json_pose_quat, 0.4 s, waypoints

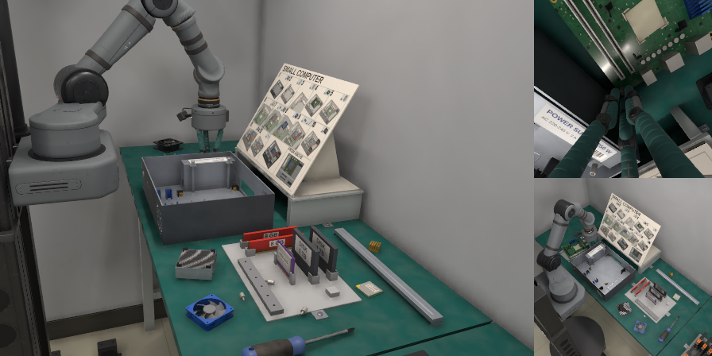R 433 232 30, 0 1 -100, 0 100 1, 12. Base. Camera 104 -1002 491, 37 86 -35, 93 -37 5
{"arm": {"position": [0.433, 0.232, 0.030], "rotation": [0.000, 0.002, 1.000, 0.003], "gripper": 0.012}, "base": [0.000, 0.000, 0.000]}

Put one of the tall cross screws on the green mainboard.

{"arm": {"position": [0.433, 0.232, 0.028], "gripper": 0.016}, "base": [0.000, 0.000, -0.001]}
